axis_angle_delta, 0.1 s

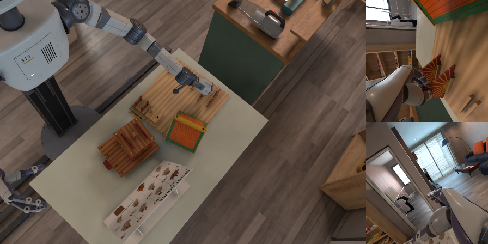R 507 -299 619, 60 74 -30, 80 -58 14, 96, tips 15 -12 123, 21 106 124, 4 106 125, -13 107 122, -28 104 102. L 562 609 86, -5 72 -69, -99 5 12, 0, tips 17 -42 124, 21 -59 124, 4 -56 122, -10 -40 66, -21 -39 59. Base. Camera 838 -230 1581, -15 36 -92, 76 64 13

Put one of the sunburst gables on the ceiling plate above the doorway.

right position: 0.0 0.0 0.0
left position: 0.1 0.0 0.0; rotation: 0.18 -0.91 0.37 0.1; gripper: 0.0; thumb: 0.1 -2.1 -1.0; index: 0.0 0.6 -0.2; middle: 0.1 0.8 -0.5; ring: 0.0 0.0 0.0; little: 0.0 0.0 0.0
base: 0.0 0.0 0.0
